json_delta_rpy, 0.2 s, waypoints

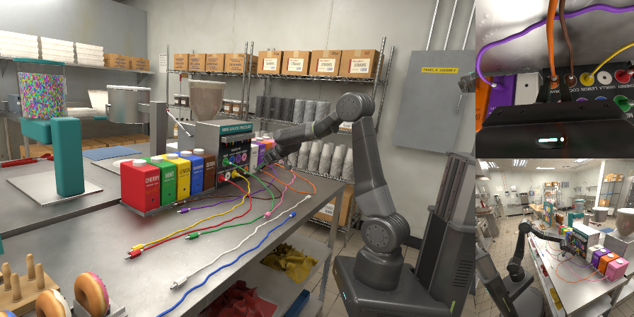R 498 -477 81, 61 -35 -71, 50 87 1, 16. Base. Camera 508 891 471, 7 -97 -25, -99 -9 7

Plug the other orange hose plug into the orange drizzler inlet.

{"arm": {"position": {"x": 11.2, "y": -16.5, "z": -22.2}, "rotation": {"roll": -0.4, "pitch": 0.2, "yaw": -1.1}, "grip": 0.00}, "base": {"forward": -0.1, "left": 0.0, "turn_left": 0.0}}
